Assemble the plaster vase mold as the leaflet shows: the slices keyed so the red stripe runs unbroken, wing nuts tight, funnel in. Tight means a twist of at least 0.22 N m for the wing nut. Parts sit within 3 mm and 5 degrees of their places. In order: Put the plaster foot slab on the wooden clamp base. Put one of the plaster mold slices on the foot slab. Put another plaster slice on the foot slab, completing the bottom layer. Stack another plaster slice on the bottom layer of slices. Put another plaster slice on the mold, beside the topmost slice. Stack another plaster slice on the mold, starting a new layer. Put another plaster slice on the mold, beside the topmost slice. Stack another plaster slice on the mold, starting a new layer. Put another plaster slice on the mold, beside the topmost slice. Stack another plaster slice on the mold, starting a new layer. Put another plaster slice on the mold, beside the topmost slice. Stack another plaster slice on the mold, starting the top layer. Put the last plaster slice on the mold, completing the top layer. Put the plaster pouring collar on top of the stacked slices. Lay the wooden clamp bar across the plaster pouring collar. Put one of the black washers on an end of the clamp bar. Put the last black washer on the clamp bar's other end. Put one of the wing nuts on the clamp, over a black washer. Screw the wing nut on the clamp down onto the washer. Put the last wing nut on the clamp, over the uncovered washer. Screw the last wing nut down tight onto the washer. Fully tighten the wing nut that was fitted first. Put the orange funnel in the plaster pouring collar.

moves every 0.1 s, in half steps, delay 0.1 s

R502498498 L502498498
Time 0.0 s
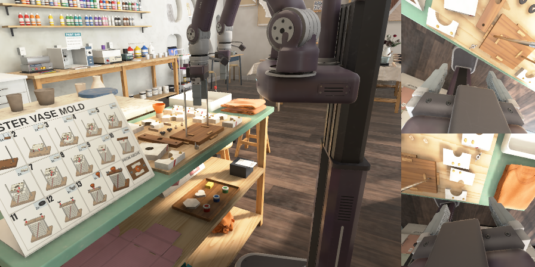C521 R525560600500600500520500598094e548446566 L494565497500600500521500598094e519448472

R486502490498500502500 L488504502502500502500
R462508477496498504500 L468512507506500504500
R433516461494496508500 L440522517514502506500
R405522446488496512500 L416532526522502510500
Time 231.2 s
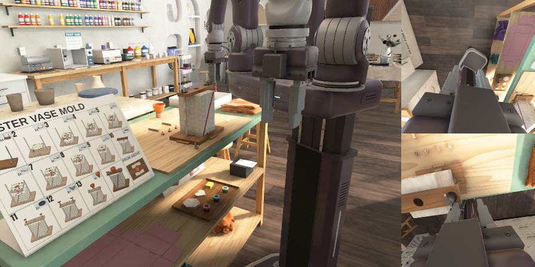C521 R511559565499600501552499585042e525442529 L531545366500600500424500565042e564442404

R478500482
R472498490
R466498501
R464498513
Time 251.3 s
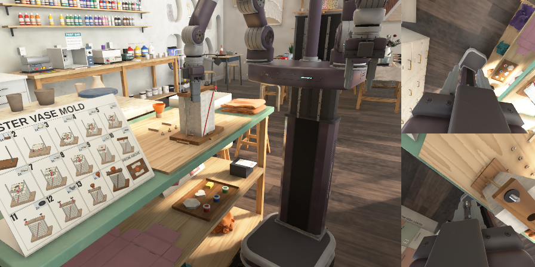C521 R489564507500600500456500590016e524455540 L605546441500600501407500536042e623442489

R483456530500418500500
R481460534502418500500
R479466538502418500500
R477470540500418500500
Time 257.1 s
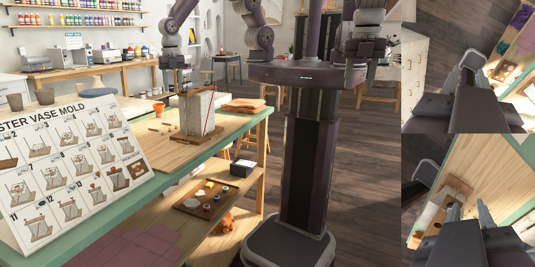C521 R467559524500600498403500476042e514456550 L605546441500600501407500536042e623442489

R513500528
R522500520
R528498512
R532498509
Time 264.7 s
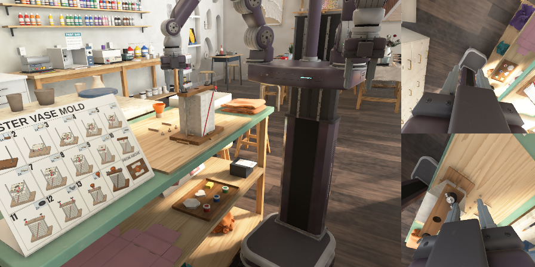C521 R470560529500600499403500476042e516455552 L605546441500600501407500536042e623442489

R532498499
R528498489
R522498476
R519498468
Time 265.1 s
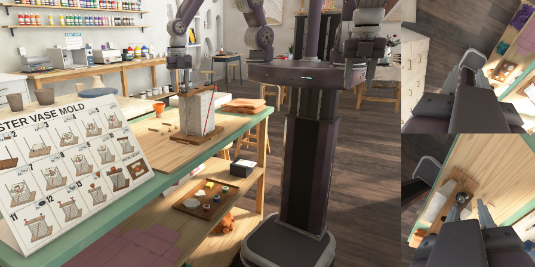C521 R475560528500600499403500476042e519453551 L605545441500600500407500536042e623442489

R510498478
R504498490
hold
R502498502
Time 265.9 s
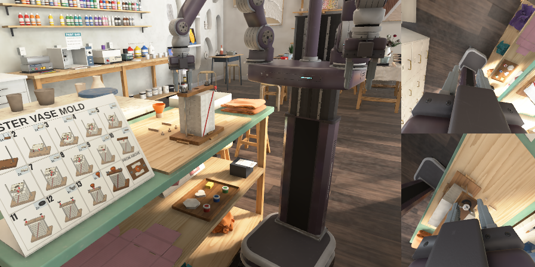C521 R478560524501600499403500476040e520453550 L605546441500600500407500536042e623442489

R504498500500500500496
R502498500
R502498502500500500496
hold
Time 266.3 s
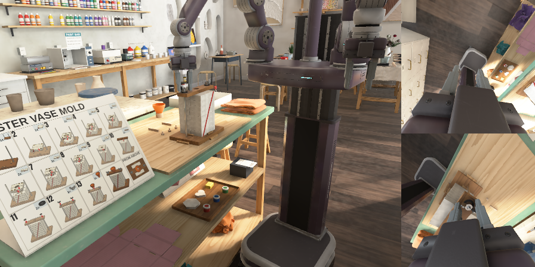C521 R478560524501600499403500476031e520453549 L605546441500600500407500536042e623442489

R504498502500500500496
hold
R504498502500500500496
hold
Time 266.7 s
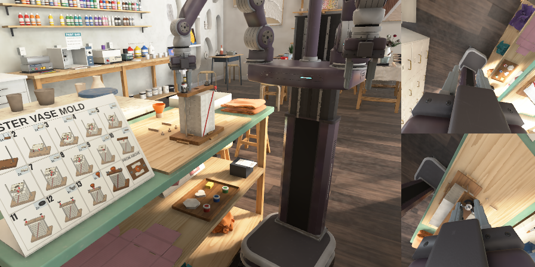C521 R478560524501600499403500476026e520453550 L605545441500600500407500536042e623442489

R504498502500500500496
hold
R504498502500500500496
hold
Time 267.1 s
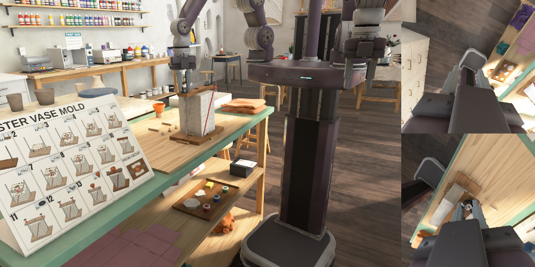C521 R478560524500600499403500476019e520453550 L605546441500600500407500536042e623442489

R504498502500500500496
hold
R504498502500502500496
hold
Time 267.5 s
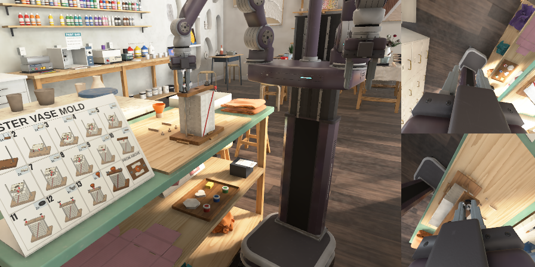C521 R478560524500600499403500476016e521453550 L605546441500600500407500536042e623442489

R504498502500506498500
R504498502500536498500
R504498502500570498500
R504498502500588500500
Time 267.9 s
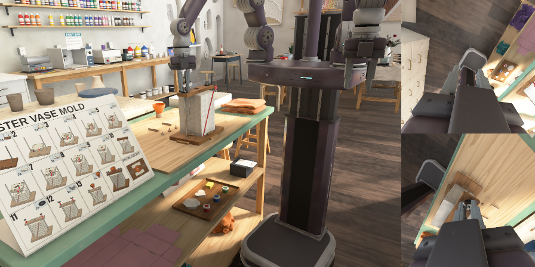C521 R478560524501600499400500494016e520453550 L605546441500600500407500536042e623442489

R504498502502590498500
R504498502502590498500
R504498502502590498500
R502498502500590498500
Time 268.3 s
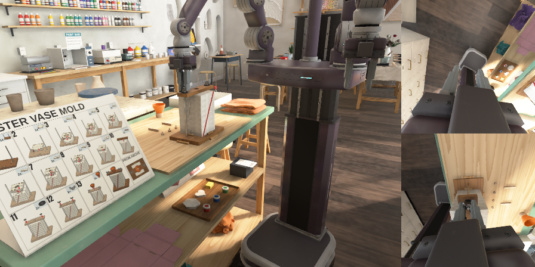C521 R478560524500600499418501557016e521453550 L605546441500600500407500536042e623442489

R502498502500590498500
R502498502502590500500
R502498502502592500500
R502498502500592498500
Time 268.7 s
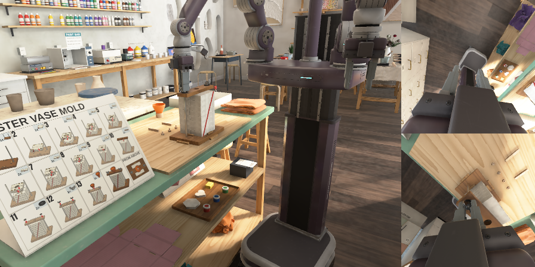C521 R478560524500600499470501595016e521453550 L605546441500600500407500536042e623442489

R502498502500590498500
R502498502502590498500
R502498502502592498500
R502498502500592498500
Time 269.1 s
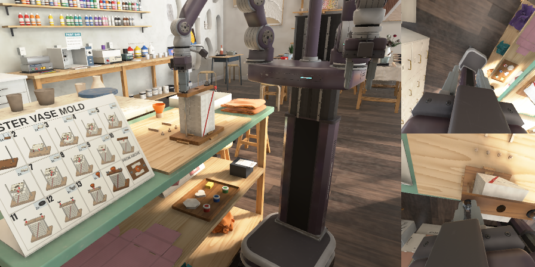C521 R478560524501600499535500594016e520453549 L605546441500600500407500536042e623442489

R502498502500592500500
R502498504500592500500
R502498504500584498500
R502498504500554498500
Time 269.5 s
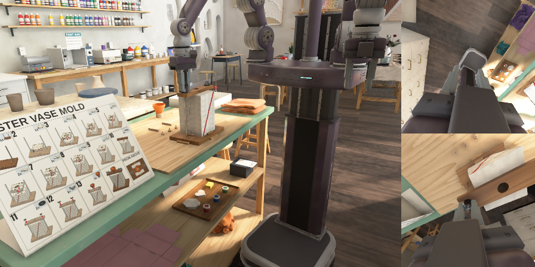C521 R478560524500600499585500552017e520453550 L605546441500600501407500536042e623442489

R502498504500522500496
R502498504500508500496
hold
hold
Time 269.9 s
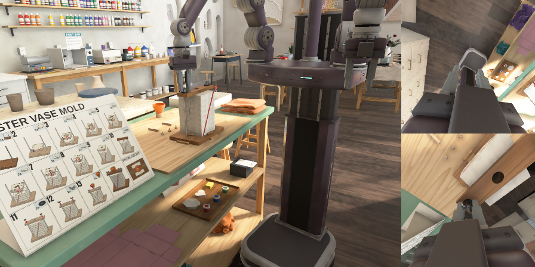C521 R478560524501600498592500539022e520453550 L605546441500600501407500536042e623442489

hold
R502498504500504500514
hold
hold
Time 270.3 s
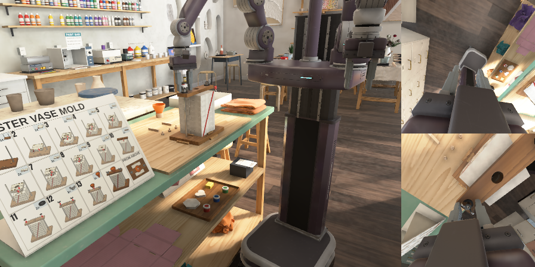C521 R479560524501600498593500538036e520453550 L605546441500600500407500536042e623442489

hold
R500484500
R502460502500496500500
R506448508500478502500
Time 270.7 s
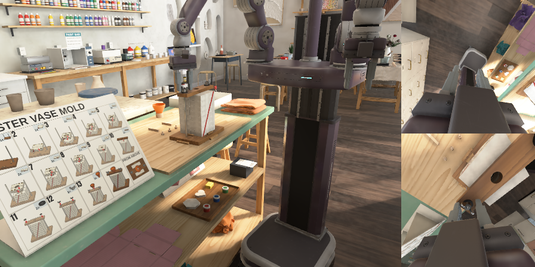C521 R478558524501600499593500537036e522451551 L605546441500600501407500536042e623442489

R512454516500452502500
R518468522500432500500
R518482526500424500500
R518492526500420500500
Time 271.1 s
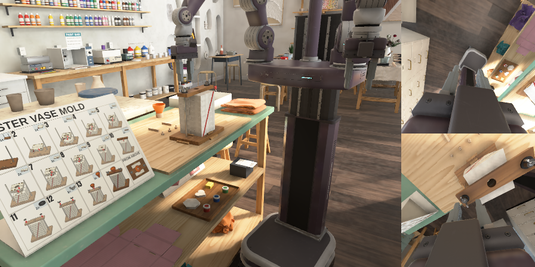C521 R481549528500600498572501569036e527447555 L605545441500600500407500536042e623442489

R518496526500418500500
R518496526502418500500
R518496526500420502500
R520496526500420500500
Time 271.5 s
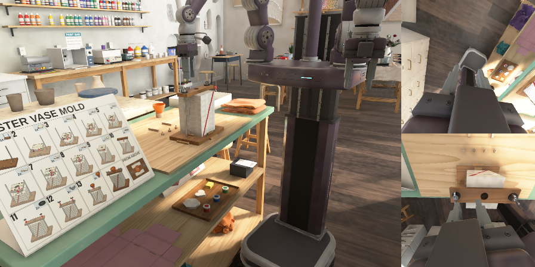C521 R484549533500600499520501598036e531445558 L605546441500600501407500536042e623442489

R520498526500420500500
R518498526500418500500
R518498526500418500500
R518496526502420500500
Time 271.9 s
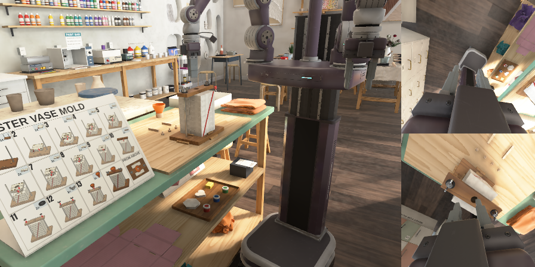C521 R488548539500600499460501592036e534443561 L605546441500600501407500536042e623442489

R518498526502420502500
R520498526500420500500
R520498526500418500500
R518496526500418500500
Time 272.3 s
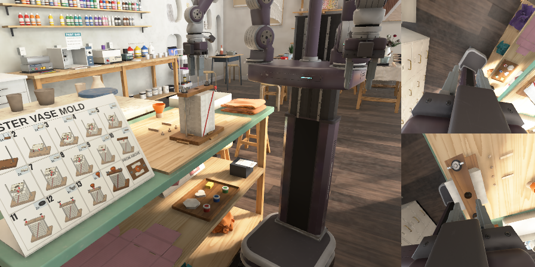C521 R491548544500600499415500553036e537442564 L605546441500600500407500536042e623442489

R518498526500420500500
R518498526500420500500e512492508
R518498526502418500500e514492508
R518498524502418500500e516492508
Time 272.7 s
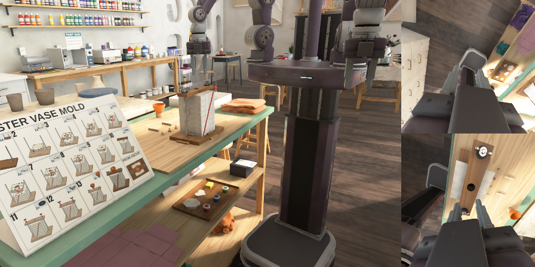C521 R495548550500600499400500496036e540440566 L605545441500600500407500536042e623442489

R520498526500420500500e516494510
R518498526500420500500e516494510
R518500526500420500500e516496508
R518504526500420500500e514498508
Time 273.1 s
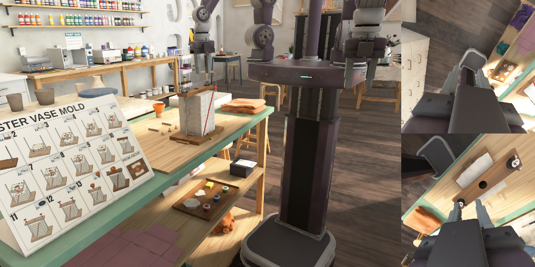C521 R498548555500600500420500439036e544439568 L605546441500600500407500536042e623442488

R518508524500420500500e506496506 Le500502500
R516516520502432500500e494496502 Le500502500
R512526516502448500500
R506526512500468500500
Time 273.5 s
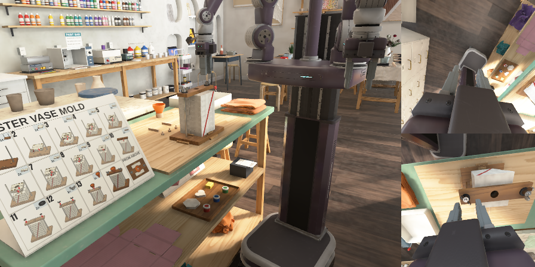C521 R501551560500600500463500407036e543439569 L605545441500600500407500536042e623442489

hold
R502500502500498502500
R502498500
hold
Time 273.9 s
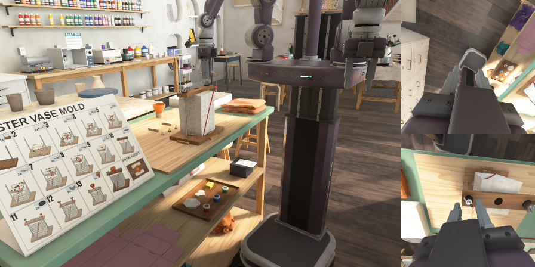C521 R502553561499600500472500404036e542440569 L605545441500600500407500536042e623442489

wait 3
R500498500
hold
R500500500
hold
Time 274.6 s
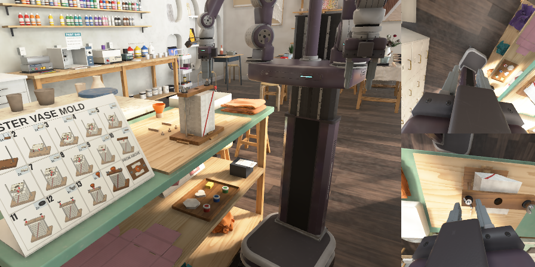C521 R502553561499600500472500404036e542440569 L605545441500600500407500536042e623442489

hold
hold
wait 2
R500512502500498500500
R500526502500496500500
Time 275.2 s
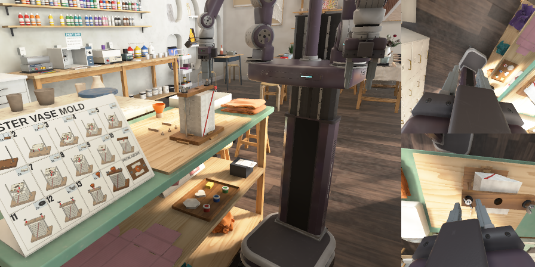C521 R502555561499600500472500404036e541440569 L605545441500600500407500536042e623442489

R500532500
R500526500500498500500
R502514502
R502504502
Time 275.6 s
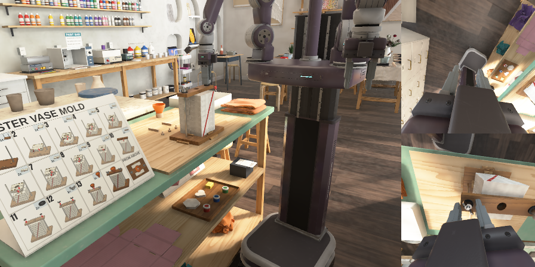C521 R501560561500600500474500403036e536443568 L605545441500600500407500536042e623442489

hold
R502498500500500500496
hold
R500498500500500500496
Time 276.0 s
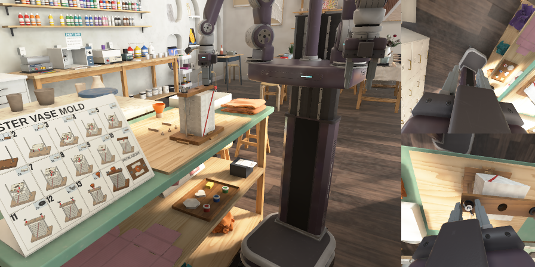C521 R502560561500600501474500403032e535443568 L605545441500600500407500536042e623442489

hold
R500498502500500500496
hold
R502500500498500500496
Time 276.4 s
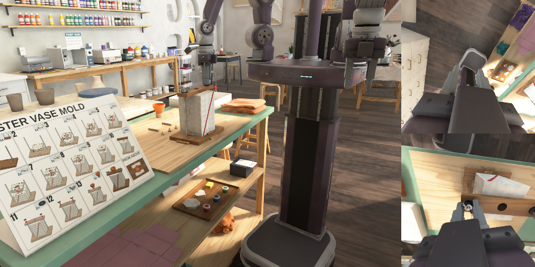C521 R501560561500600501474500403024e535443568 L605545441500600500407500536042e623442489

R502500500
R502498502500500500496
hold
R500498500500500500496
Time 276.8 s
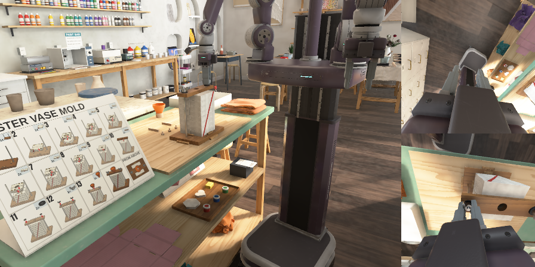C521 R501560561500600500474500403017e535443568 L605546441500600500407500536042e623442489

hold
R500498500500508500496
R500498500500540500500
R500498500500576500500
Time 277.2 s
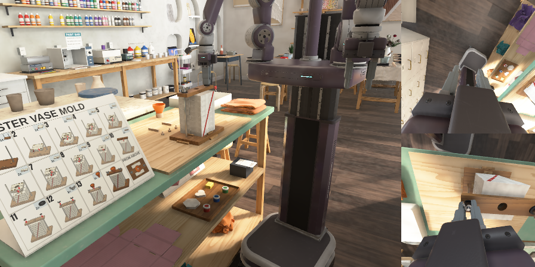C521 R501560561500600500463500407016e535443568 L605545441500600500407500536042e623442489

R500498502500594500500
R500498502502596500500
R500498502502596500500
R500498502500596500500
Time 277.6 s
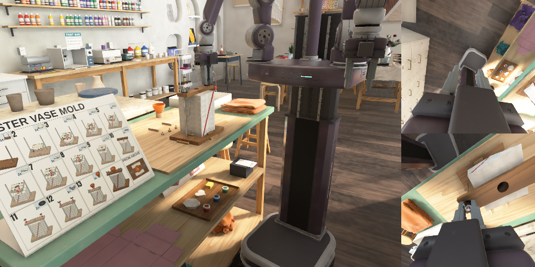C521 R501560561500600500412500452016e535443568 L605546441500600500407500536042e623442489

R502498502500598500500
R502498502500598500500
R502498502500596500500
R502498502500596500500
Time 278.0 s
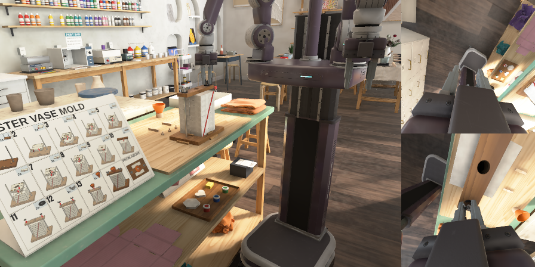C521 R501560561500600500402500520016e535443568 L605546441500600500407500536042e623442489

R502498502500598500500
R502498502500598500500
R502498502500598500500
R502498502500598498500
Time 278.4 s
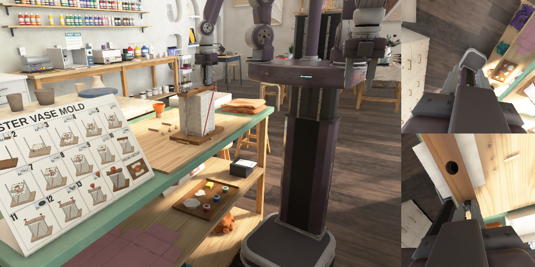C521 R501560561499600500439500579017e535443568 L605546441500600500407500536042e623442489

R502498502500598498500
R502498502500598500500
R502498500502598500500
R502498500500594500506
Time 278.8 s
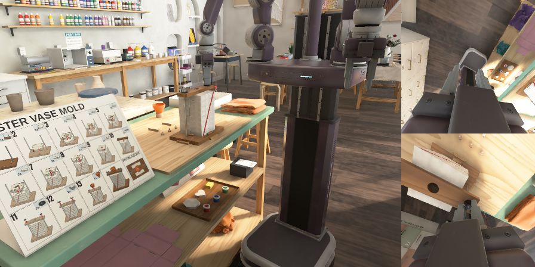C521 R501560561499600500504500600020e535443568 L605546441500600500407500536042e623442489

R502498500500562500506
R504498502500528500506
R506498500500508500506
hold
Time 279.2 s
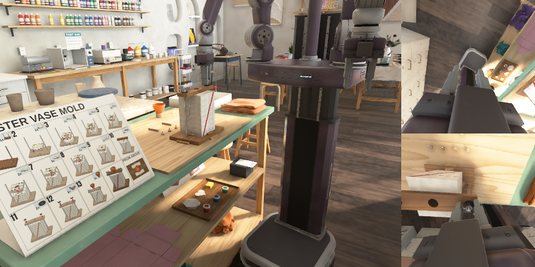C521 R501560561499600501530500595028e535443568 L605545441500600500407500536042e623442489

hold
hold
R506498500498502498514
R506498500498502498508
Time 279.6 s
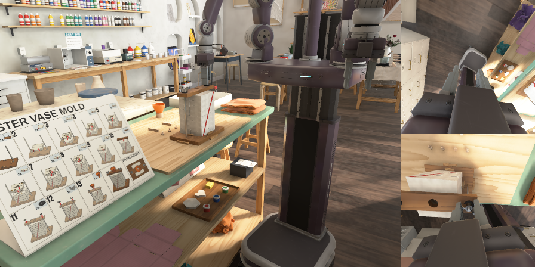C521 R501560561500600500531500595042e535443568 L605545441500600500407500536042e623442489

R502498500500502500496
hold
R500486502
R500464502500498500500
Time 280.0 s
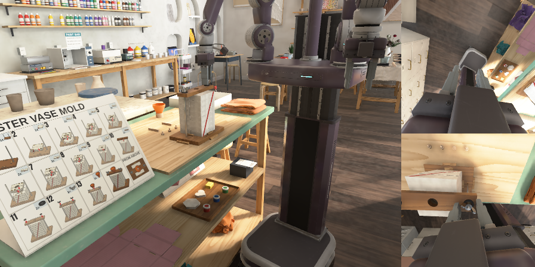C521 R501559561500600500531500595038e536442568 L605546441500600500407500536042e623442489

R486454514500490500500
R463460535500478500500
R437484555498466500539
R419514571500456498500
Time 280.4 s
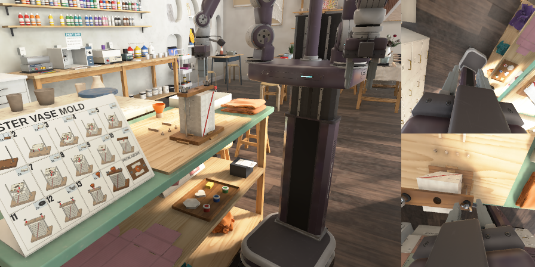C521 R494552567500600499517501599038e537440571 L605546441500600501407500536042e623442489

R411536580500450500500
R413548582500446500500
R417554583502446502500
R419556581502448502500
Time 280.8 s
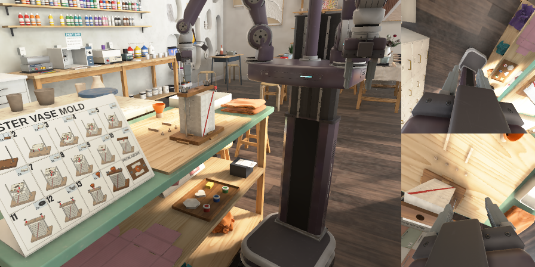C521 R475561584501600499479502598077e518450579 L605545441500600500407500536042e623442489

R419556581502448502500
R419558581502448504500
R419558581500448504500
R419560579500448502500
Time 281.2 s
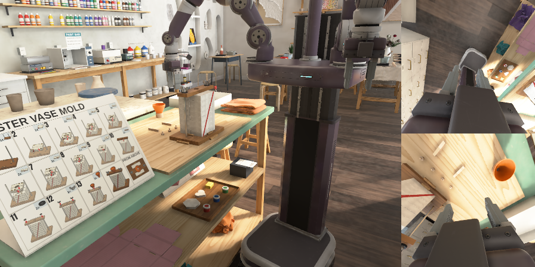C521 R457573600502600498444502583077e502466589 L605545441500600500407500536042e623442489

R421562577502450504500
R425566575502452504500
R439564563502460504500
R459558541502472504500
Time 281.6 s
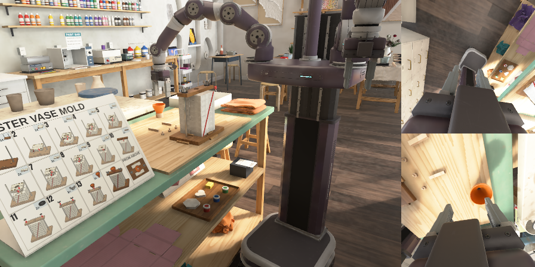C521 R441587615502600499420503559077e491487598 L605545441500600500407500536042e623442489

R480542522502484504500
R494518510
R500504502
hold
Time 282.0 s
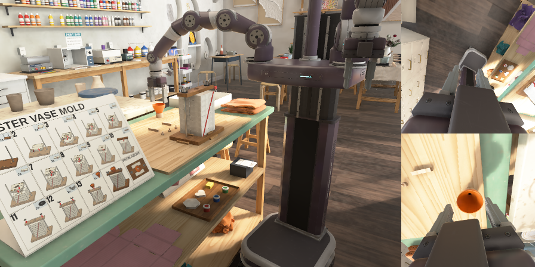C521 R438593618501600499416501554077e490493599 L605545441500600500407500536042e623442489

hold
hold
hold
R504496500
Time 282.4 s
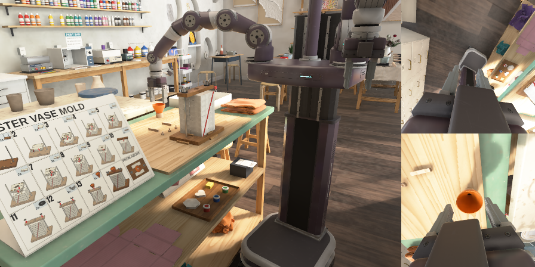C521 R438593618501600500416501554077e490494599 L605545441500600500407500536042e623442489

hold
hold
hold
hold
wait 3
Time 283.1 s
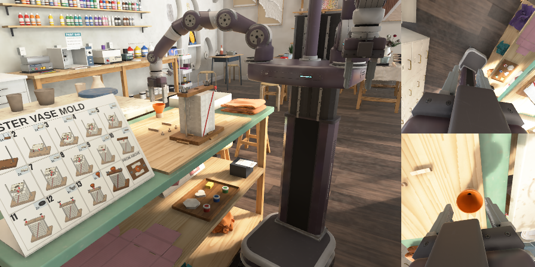C521 R438593618501600500416501554077e490493599 L605545441500600500407500536042e623442489

hold
hold
R504498498
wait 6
R500514504500498502500
R496530506
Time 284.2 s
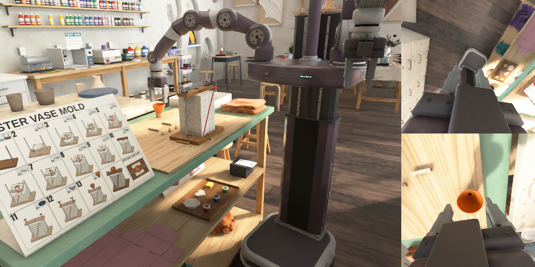C521 R438593618500600500416500553077e490494599 L605545441500600500407500536042e623442489

R496532504
R500524502
R502510500
hold
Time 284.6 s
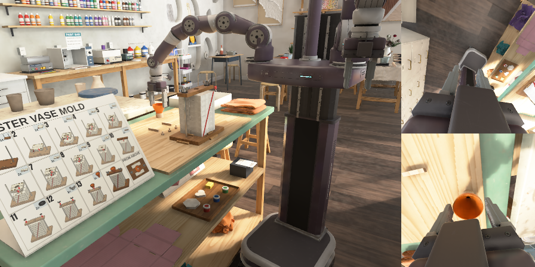C521 R437599619500600499415500553077e489499600 L605545441500600500407500536042e623442489

hold
R504498500500500502485
hold
R502498500
